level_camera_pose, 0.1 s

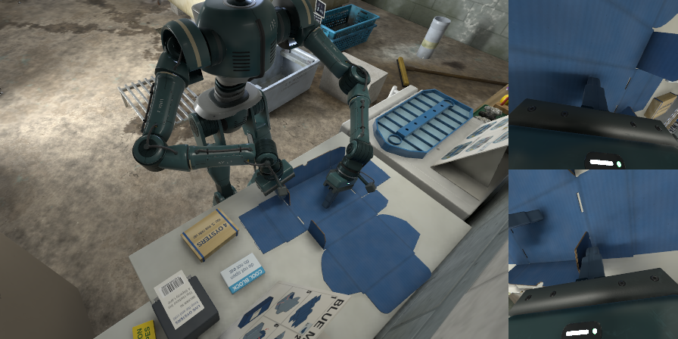R 120 750 524, 31 95 1, -81 27 -51, 0. L 276 786 516, -31 90 -32, -74 -44 -50, 0. Base. Camera 802, 3 77 64, 100 -4 0
R530688381531595501419527449000 L569697379469590468426456450000 B500500500

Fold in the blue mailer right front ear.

R536688384523597498417519447000 L570698378470590468425457449000
